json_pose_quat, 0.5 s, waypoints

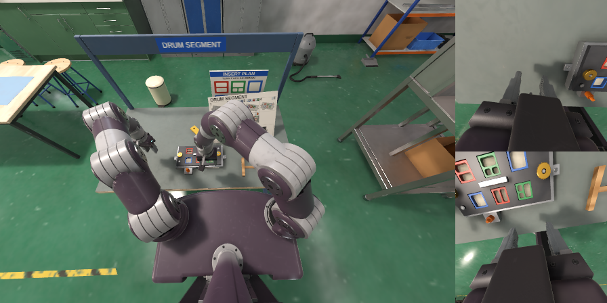R 351 93 143, 0 1 -100, 1 -100 -1, 60. L 457 436 106, 0 0 -100, -15 -99 0, 40. Base. Camera 9 1 882, 48 -1 -88, -2 -100 0
{"right": {"position": [0.351, 0.093, 0.143], "rotation": [0.005, -1.000, -0.005, 0.001], "gripper": 0.060}, "left": {"position": [0.457, 0.436, 0.106], "rotation": [0.001, -0.997, 0.076, 0.002], "gripper": 0.040}, "base": [0.000, 0.000, 0.000]}

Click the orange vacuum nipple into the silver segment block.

{"right": {"position": [0.348, 0.032, 0.171], "rotation": [-0.003, -1.000, -0.005, 0.005]}, "left": {"rotation": [0.002, -0.997, 0.076, 0.002]}}
